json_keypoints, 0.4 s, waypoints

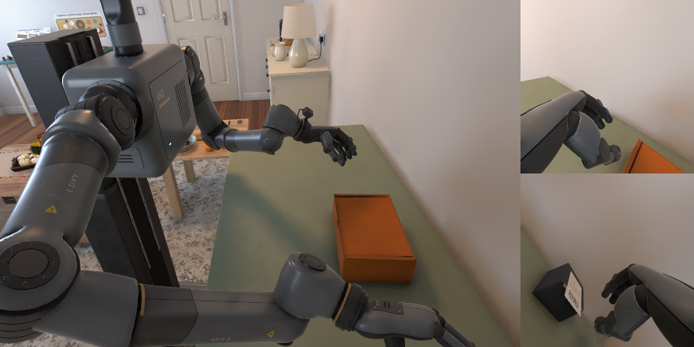R 622 -454 931, 50 -52 -69, 84 8 54, 33, tips 17 22 123, 26 72 124, 6 71 124, -15 72 121. L 555 118 953, 62 -42 -66, -57 -82 0, 39, tips 17 -19 124, 26 -74 124, 6 -74 124, -15 -75 121. Base. Camera 428 -690 1406, -13 84 -53, 99 11 -6
{"right": {"points": [561.3, -392.2, 1014.8, 599.5, -456.3, 917.2, 643.5, -452.0, 945.8], "thumb": [16.7, 22.2, 123.1], "index": [25.8, 71.6, 124.4], "middle": [5.6, 71.2, 124.4], "ring": [-14.8, 72.0, 121.2]}, "left": {"points": [480.8, 168.5, 1032.5, 538.3, 93.6, 952.8, 571.7, 142.2, 953.0], "thumb": [16.7, -18.8, 123.6], "index": [26.1, -74.5, 124.4], "middle": [5.6, -74.2, 124.1], "ring": [-15.0, -74.5, 121.2]}, "base": [0.0, 0.0, 0.000]}

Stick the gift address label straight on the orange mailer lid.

{"right": {"points": [576.4, -398.7, 978.4, 623.3, -462.0, 884.2, 664.5, -457.8, 916.5], "thumb": [16.8, 22.1, 123.1], "index": [25.6, 71.7, 124.3], "middle": [5.6, 71.6, 124.5], "ring": [-14.9, 72.6, 121.2]}, "left": {"points": [481.8, 168.2, 1032.6, 539.4, 93.4, 953.0, 572.6, 141.8, 953.2], "thumb": [16.7, -20.0, 123.4], "index": [26.4, -74.1, 124.3], "ring": [-14.9, -74.7, 121.2]}, "base": [-0.1, 0.0, 0.000]}
